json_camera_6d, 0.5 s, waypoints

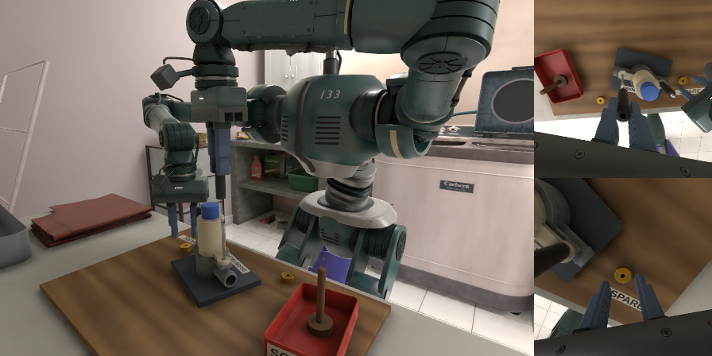R -184 119 651, 1 97 22, -100 2 -6, 32. L -77 -19 472, 1 97 23, -55 -19 81, 15. Base. Camera 1125, 0 -97 -23
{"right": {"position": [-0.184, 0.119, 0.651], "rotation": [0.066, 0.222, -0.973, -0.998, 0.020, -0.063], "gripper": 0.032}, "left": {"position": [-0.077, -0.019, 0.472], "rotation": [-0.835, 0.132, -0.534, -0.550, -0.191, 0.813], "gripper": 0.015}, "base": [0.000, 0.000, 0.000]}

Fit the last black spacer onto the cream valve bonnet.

{"right": {"position": [-0.184, 0.122, 0.651], "rotation": [0.064, 0.221, -0.973, -0.998, 0.020, -0.061], "gripper": 0.032}, "left": {"position": [-0.076, 0.020, 0.481], "rotation": [-0.835, 0.132, -0.534, -0.550, -0.191, 0.813], "gripper": 0.000}, "base": [0.000, 0.000, 0.000]}
